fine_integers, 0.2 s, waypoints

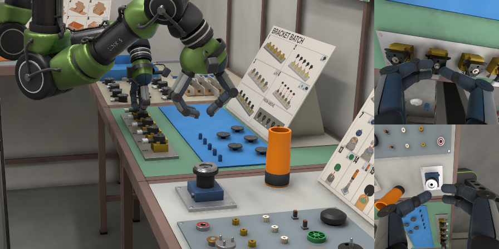R 332 -400 991, 0 0 -100, -100 -2 0, 17, tips 0 -17 129, 12 16 130, -12 16 131. L 315 173 847, -2 1 -100, 5 -100 -1, 11, tips 0 14 128, 12 -14 131, -12 -14 131. Base. Camera 13 -1514 1311, 24 93 -28, 97 -25 2
33204,-40044,99063,22463,-21921,-58,1671,0,-1749,12950,1151,1619,13043,-1151,1645,13052,31547,17256,84660,-31267,-760,334,1080,0,1369,12813,1151,-1400,13066,-1152,-1442,13059,0,0,0

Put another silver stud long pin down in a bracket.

33218,-40037,99075,22460,-21918,-55,1680,0,-1754,12944,1151,1545,13104,-1151,1654,13045,31508,17213,84727,-31264,-769,356,2166,0,2153,13012,1151,-1832,13063,-1152,-1692,13074,6,-3,0
